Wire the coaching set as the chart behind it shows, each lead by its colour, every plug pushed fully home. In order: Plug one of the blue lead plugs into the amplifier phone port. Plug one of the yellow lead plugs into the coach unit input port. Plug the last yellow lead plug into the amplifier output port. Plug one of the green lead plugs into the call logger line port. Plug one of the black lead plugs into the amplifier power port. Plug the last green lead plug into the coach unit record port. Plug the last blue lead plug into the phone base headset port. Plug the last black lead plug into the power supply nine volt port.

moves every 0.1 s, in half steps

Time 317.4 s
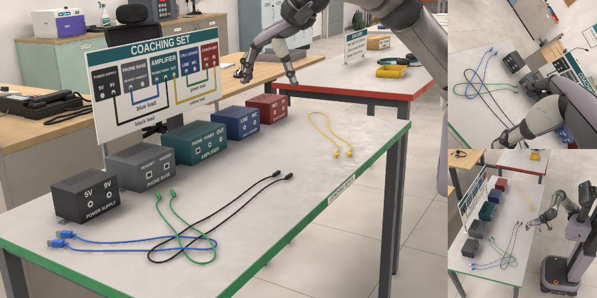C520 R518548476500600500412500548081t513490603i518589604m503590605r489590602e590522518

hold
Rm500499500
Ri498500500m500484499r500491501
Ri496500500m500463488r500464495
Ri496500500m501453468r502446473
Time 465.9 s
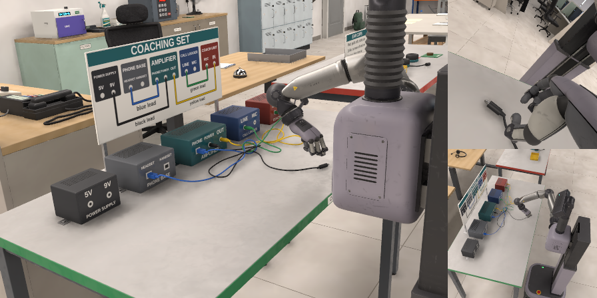C520 R559626577521597514553501415011t514522590i515555591m505537562r492534555e599560567

Rt500500501i499503501m500500501r500500501
hold
Rt500498501
R499500499500500500500i500501500
R500502500
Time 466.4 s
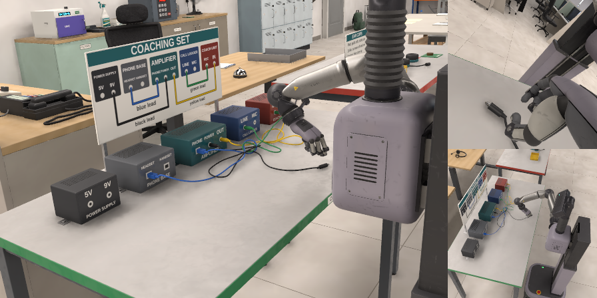C520 R559626577522597514552500415012t514522591i514557591m505537562r492534556e600560567

R503508500
R507518504
R513530507
R515540510500498500500
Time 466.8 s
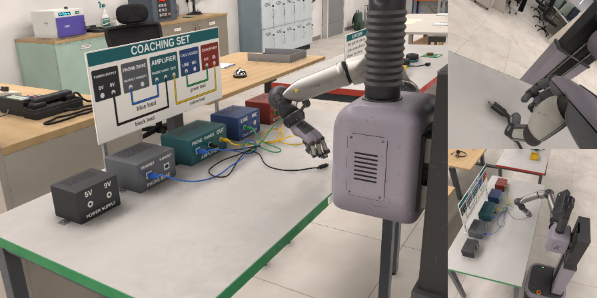C520 R560628578522597514552500415012t514522591i514557591m505537562r492534556e600561567

R517546509
R514544509
R510538504
R504528502
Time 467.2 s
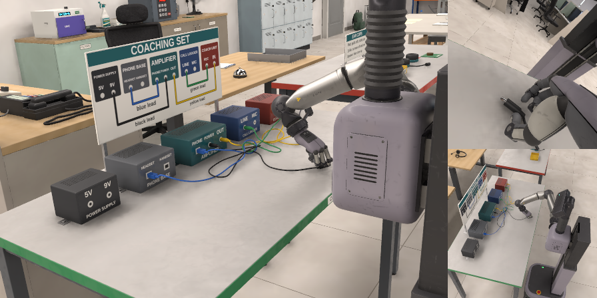C520 R563636580522597514553500415012t514522591i514557591m505537562r492534556e599563567

R501518499
hold
hold
R501502499
hold
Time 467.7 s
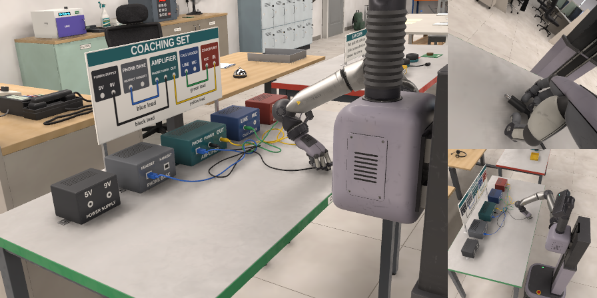C520 R563638580522597514553500415012t514522590i514557591m505537562r492534556e599563567

Rt500499500
hold
Rt500504501i500497501
R499502499i500496501
Ri500496501
R499504499t500503500i501495500
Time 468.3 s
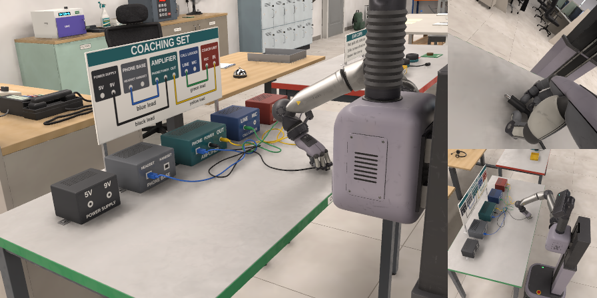C520 R563638580522597514553500415007t515525591i515553592m505537562r492534556e599563567

Ri501495500
R501504499i501495500
Rt499502500i500495500
Rt499501500i499500500
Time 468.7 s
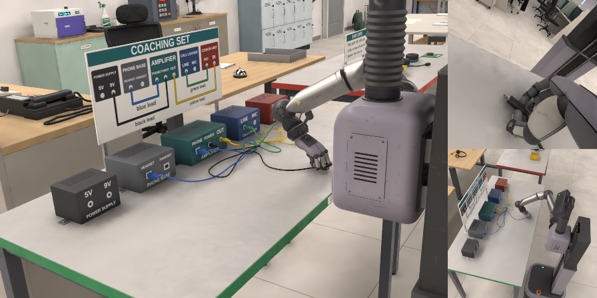C520 R563638580522597514553500415004t515526590i516548591m505537562r492534556e598563567

Rt501510495i502490494m500500499r500500499
Rt503522487i505481485m500500497r500500497
Rt504528479i506475477
Rm500500497
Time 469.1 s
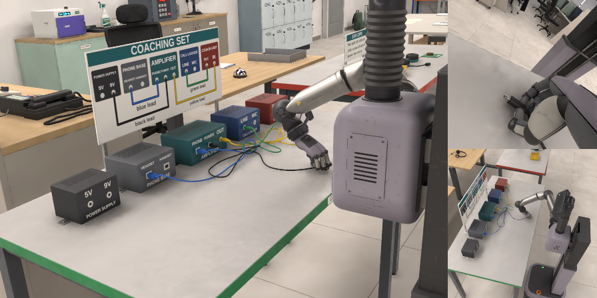C520 R563638580522597514553500415000t514529588i516546590m505537560r492534553e598563567

Rt505528480i506475478m500500497r500500498
Rm499497494
hold
Rr500500499
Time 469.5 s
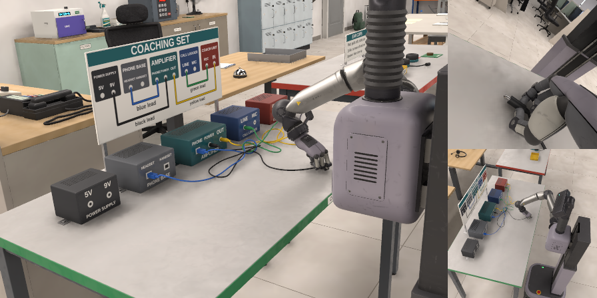C520 R563638580522597514553500415000t514530589i516547590m505534554r492534551e598563567

hold
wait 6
R499496496
R496486496
R486468491
